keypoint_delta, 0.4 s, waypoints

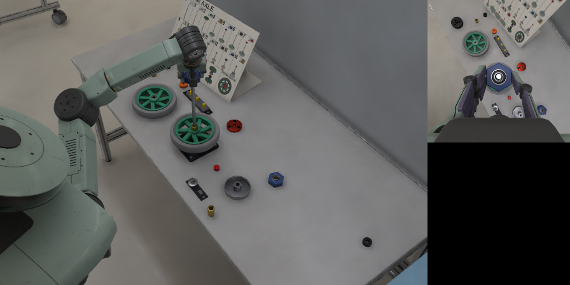R -73 991 1171, -4 87 50, 100 0 8, 49. Base. Camera 1334, 0 75 66, 100 0 0

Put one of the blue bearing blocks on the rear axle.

R500658500509501501491501499 B500500500
